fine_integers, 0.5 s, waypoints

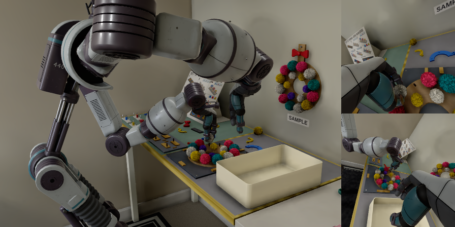R 438 -451 260, 0 0 -100, 50 86 0, 49, tips 21 23 153, 33 93 154, 9 93 154. L 566 -72 73, 0 1 -100, -79 -61 -1, 24, tips 22 -37 153, 34 -80 155, 8 -81 153. Base. Camera -213 -1273 620, 42 86 -29, 89 -45 -5
43846,-45090,26022,-8174,-30284,-41,4943,2127,2327,15284,3322,9309,15425,885,9312,15442,56643,-7225,7263,-28122,13813,52,2389,2151,-3651,15269,3363,-8029,15490,846,-8131,15339,0,0,0

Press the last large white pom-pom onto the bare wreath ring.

43864,-45111,25990,-8173,-30281,-44,4918,2178,2369,15282,3319,9237,15420,880,9232,15438,56571,-7274,7085,-28141,13833,122,1129,2509,-5908,14606,3191,-6584,15063,817,-7297,15073,-9,6,-2
